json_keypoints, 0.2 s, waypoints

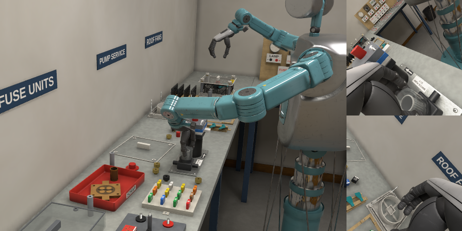R 473 -339 345, 0 0 -100, 97 26 0, 36, tips 14 21 124, 24 72 125, 6 73 125. L 486 295 81, -1 1 -100, 20 98 1, 38, tips 23 -21 124, 24 -74 126, 5 -73 125. Base. Camera 190 1695 699, 23 -92 -32, -97 -26 4
{"right": {"points": [472.8, -339.0, 464.8, 446.3, -346.5, 344.7, 500.5, -332.0, 344.9], "thumb": [14.5, 21.5, 124.1], "index": [23.8, 72.5, 125.1], "middle": [6.3, 72.7, 125.3]}, "left": {"points": [487.2, 293.1, 200.7, 492.1, 323.2, 81.1, 480.2, 266.5, 80.4], "thumb": [22.9, -20.9, 124.2], "index": [24.0, -74.4, 125.5], "middle": [4.8, -73.3, 125.1]}, "base": [0.0, 0.0, 0.000]}

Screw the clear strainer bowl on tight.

{"right": {"points": [473.5, -339.7, 465.9, 446.6, -346.3, 345.8, 500.8, -331.9, 346.0], "thumb": [14.6, 21.2, 124.1], "middle": [6.3, 72.8, 125.3]}, "left": {"points": [486.4, 293.0, 201.2, 489.8, 317.1, 81.5, 481.1, 272.3, 80.9], "thumb": [20.9, -22.1, 124.3], "index": [24.5, -73.7, 125.5], "middle": [4.8, -73.2, 125.2]}, "base": [-0.6, 0.4, 0.000]}
